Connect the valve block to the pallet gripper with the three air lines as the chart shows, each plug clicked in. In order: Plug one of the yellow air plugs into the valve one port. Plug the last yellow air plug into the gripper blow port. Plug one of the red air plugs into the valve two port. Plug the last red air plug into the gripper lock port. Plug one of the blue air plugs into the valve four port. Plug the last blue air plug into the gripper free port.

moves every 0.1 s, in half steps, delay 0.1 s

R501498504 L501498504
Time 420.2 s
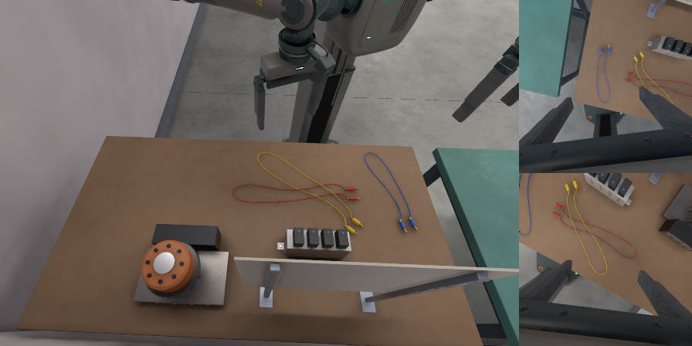C559 R521616359500600500406500466128e455556411 L626598347500600500406500466128e694540398

B500498499
B501493495
B502485490
B502477485
B503470480
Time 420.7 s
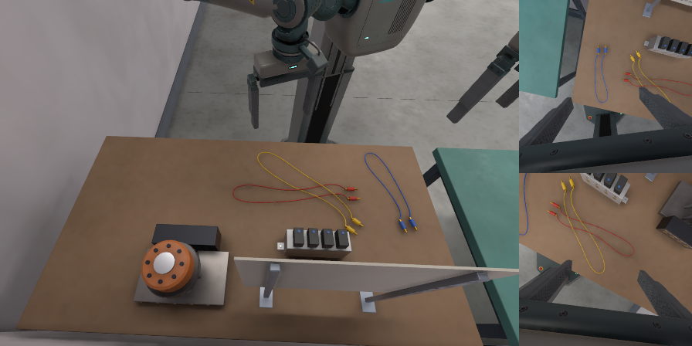C559 R514616359500600500405500468128e448556412 L619597344500600500405500468128e687540393

B504464475
B504458471
B504452467
B504448464
B505444461
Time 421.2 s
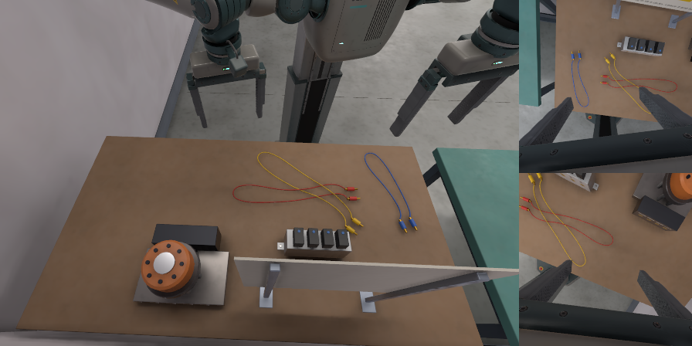C559 R479616359500600500402500479128e419556420 L581598334500600500402500479128e655540375

B505441459
B505438458
B505437458
B505437457
B505438457
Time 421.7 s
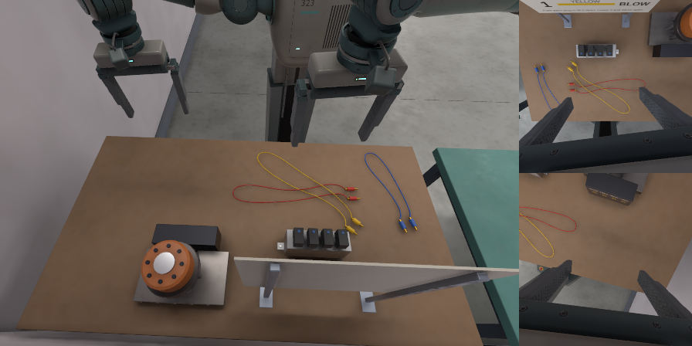C559 R430616367500600500400500494128e381556437 L527598326500600500400500494128e607539356

B504440458
B504442460
B505445463
B505450466
B504455469
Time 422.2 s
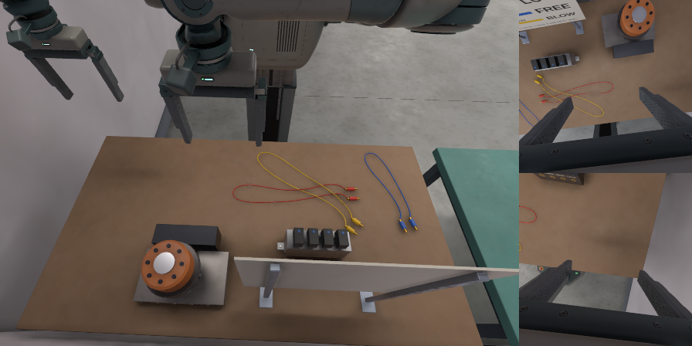C559 R387616381500600500400500508128e349556457 L477597327500600500400500508128e561539345

B503461473
B503467478
B503475482
B502482487
B501489492
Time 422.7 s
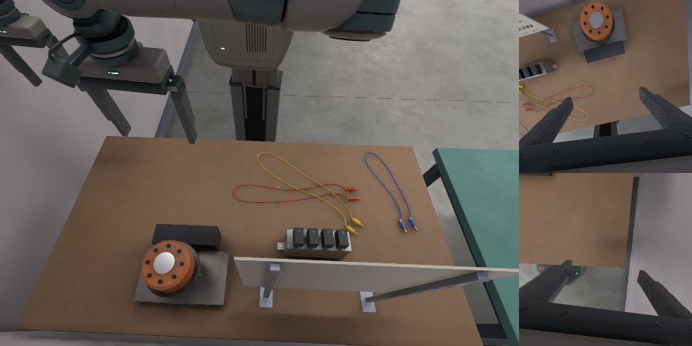C559 R365616392501600500401501516128e333555470 L451597330500600500401500516128e536539341

hold
hold
hold
hold
hold
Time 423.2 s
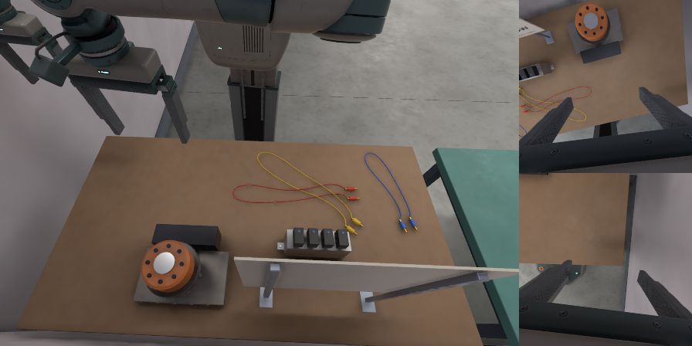C559 R365616392500600500401500517128e332556471 L450597330500600500401500516128e534540341

L517510503500500500460
L542522500500500500460
L578542495500500500460
L603556495500498500460
L626572495500492503460
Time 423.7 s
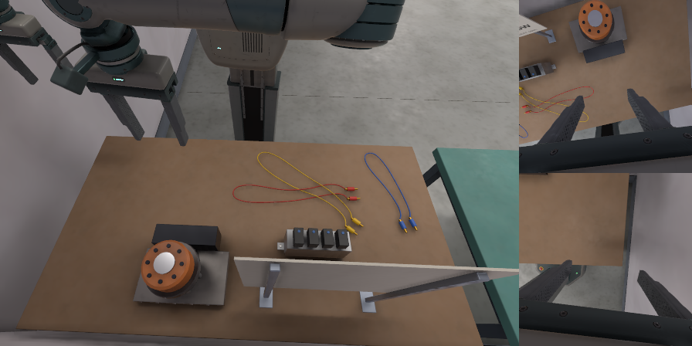C559 R364616392500600500401500517128e332556471 L458603330500600500401500516055e543542339

L639582496500482503474e640542484
L646588498501470504500e651544492
L648592498503462506500
L648592501501458507500
L650594502501456507500
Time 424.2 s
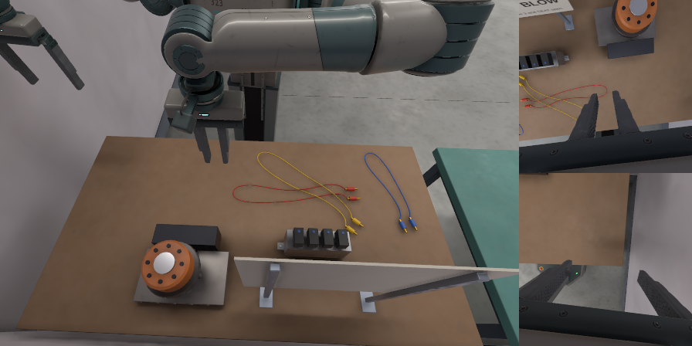C559 R364616392500600500401500517128e332556471 L486620328497600500400497497029e573551337

L651594504499454507500
L651594504499454507500e650558542
L649594504499454507500
L649594504499454507500
L649594504499454507500
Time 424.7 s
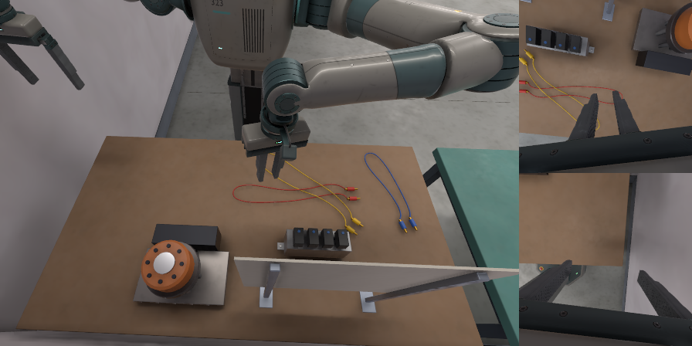C559 R364616392500600500401500517128e332556471 L515639328492600497406491467029e604564345

L650594502497454506500
L648596498497454506500e625564587
L647598496496454504500e616560593
L646600492496456504500e605554596
L644602488496458504500
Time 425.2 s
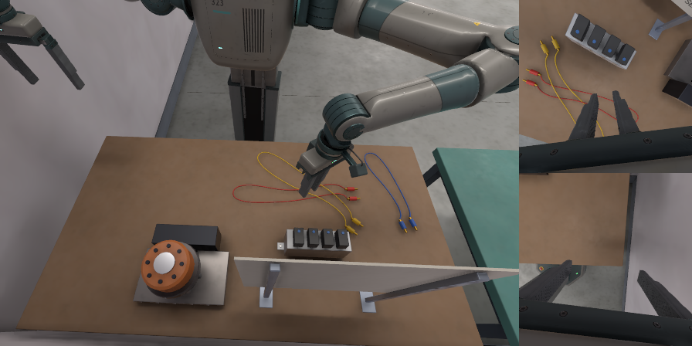C559 R364616392500600500401500517128e332556471 L543658327489599492421487440029e629576362

L643604481497468503500
L640604475
L630600471497490500500
L616594465
L596580466
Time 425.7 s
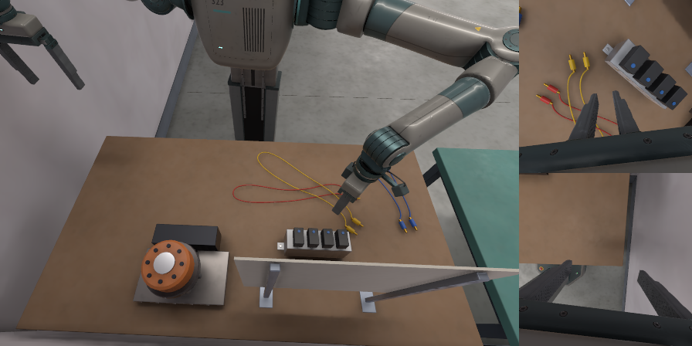C559 R364616392500600500401500517128e332556471 L570679322489599489431484429029e642586378

L576566469499500499500
L554548474
L535532481
L521518490
hold
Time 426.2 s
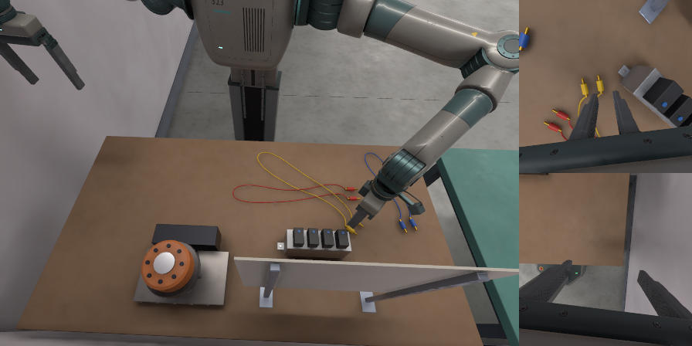C559 R364616392500600500401500517128e332556470 L580689316489599489431485429029e643589380

hold
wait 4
L500496503
hold
hold
L500516503
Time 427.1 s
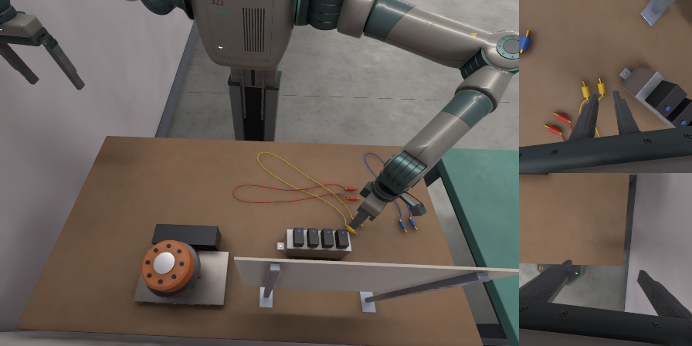C559 R364616392500600500401500517128e332556470 L581689316489599489431485429029e643589380

L500536503500498500500e490506484
L499556504
L499562501
L499558501500498500500
L500548503
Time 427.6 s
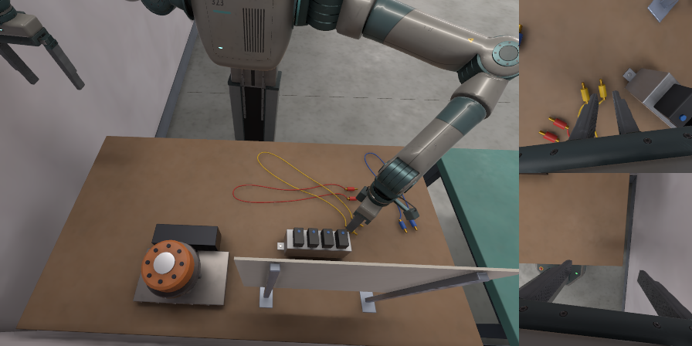C559 R364616392500600500401500517128e332556471 L581698316489599489432485429029e641592377

L501534501
L501522501
L500514503
L500510503
L500506503
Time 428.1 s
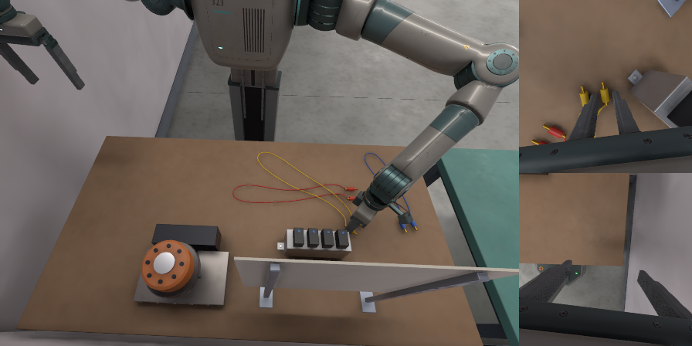C559 R364616392500600500401500517128e332556471 L581704317490599489432485428029e640594376

L501506501
hold
hold
hold
L500500500499500501472
hold
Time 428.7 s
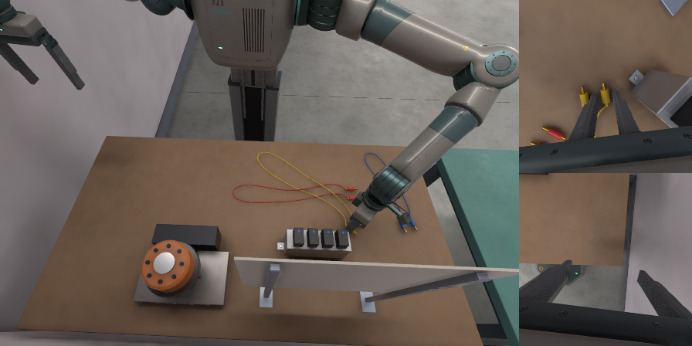C559 R364616392500600500401500517128e332556471 L581705317490599489432485428028e640594376

hold
hold
L500498503
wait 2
L501484501
L501470501
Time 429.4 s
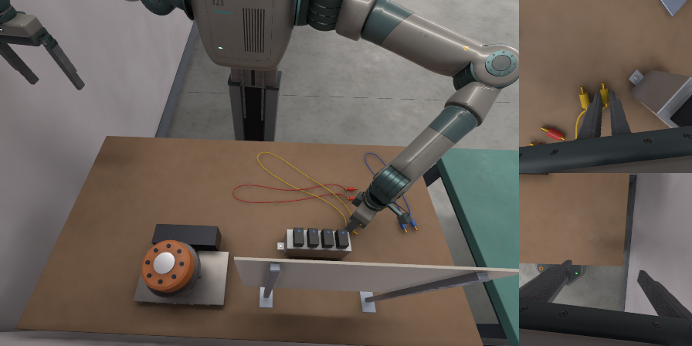C559 R364616392500600500401500517128e332556471 L581705317489599489432484428014e640594376

L501448501
L500436503
L500436503
L500446503501500499500
L499464501
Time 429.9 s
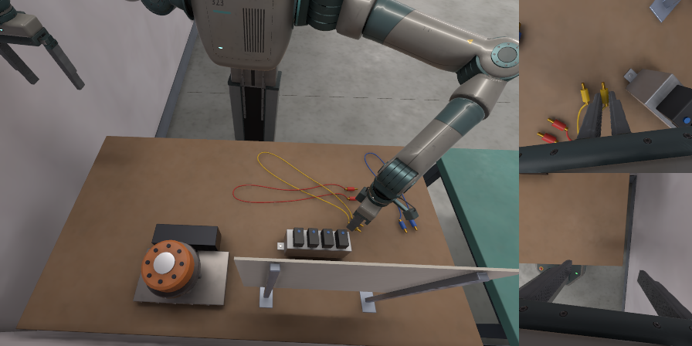C559 R364616392500600500401500517128e332556471 L581695317489599488432484428014e643591379

hold
hold
hold
hold
L497496508500508500500
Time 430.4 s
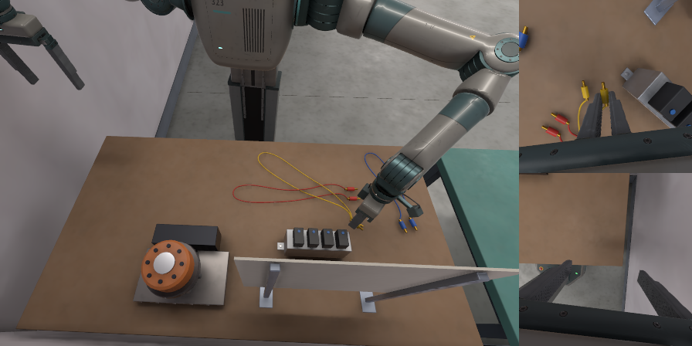C559 R364616392500600500401500517128e332556471 L581692316490599489432485428014e643590379

L490494516501518499500
L482492524504534496500e494490489
L476490530504546493500e487488479
L470490536506556491500
L466492537507564490500
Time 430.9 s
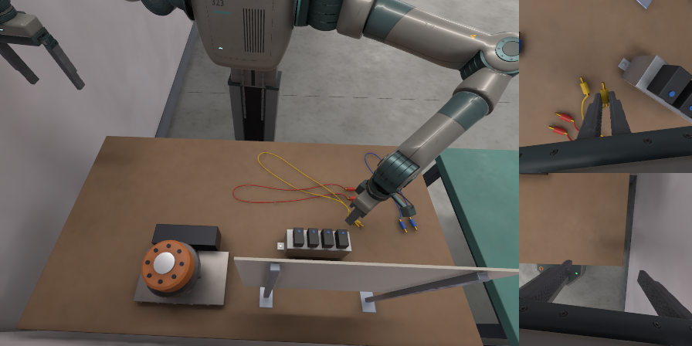C559 R364616392500600500401500517128e332556471 L577691320490599493418488445014e642589377

L461496531507568487500
L456502521506570489500
L458508506504568487500
L463514495503562489500
L470518485501550490500
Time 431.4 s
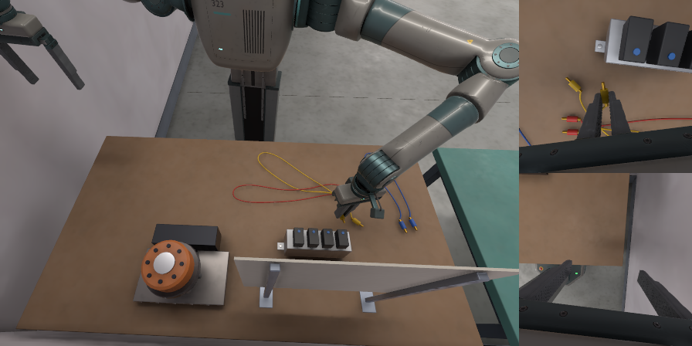C559 R364616392500600500401500517128e332556471 L569691324497600500401497487014e635588369

L476520479501538493500
L480518477500524497500
L483514480
L490508487
hold
